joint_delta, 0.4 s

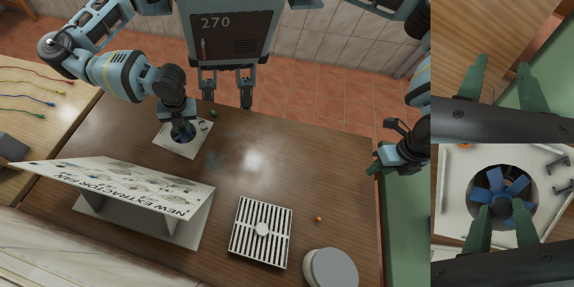R joints 91 45 -86 120 -104 90 -109, 388 -179 80, 0 -2 -100, -7 100 -2, 25. L joints 109 48 -110 70 98 -73 20, 566 409 73, 0 0 -100, 0 100 0, 36. Torso joints 478. Base. Camera 787 -61 668, -49 -1 -87, 3 100 -3

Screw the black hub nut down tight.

R469498529501484517978475 L499499500499500500499500 B500500500
